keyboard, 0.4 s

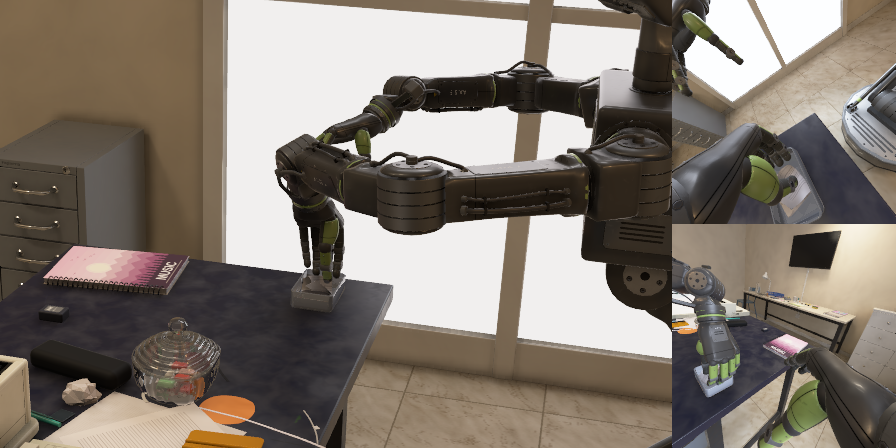R 30 618 1905, -12 83 -54, -94 -27 -19, 96, tips 15 -12 123, 21 106 124, 4 106 125, -13 107 122, -28 104 102. L 20 714 1700, 7 98 -21, -22 -19 -96, 22, tips 16 -28 124, 21 -66 125, 4 -65 125, -13 -65 122, -28 -67 109. Camera 756, 1 35 94, 100 -4 0

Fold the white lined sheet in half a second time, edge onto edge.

L> a1 r2 index 0 1 0
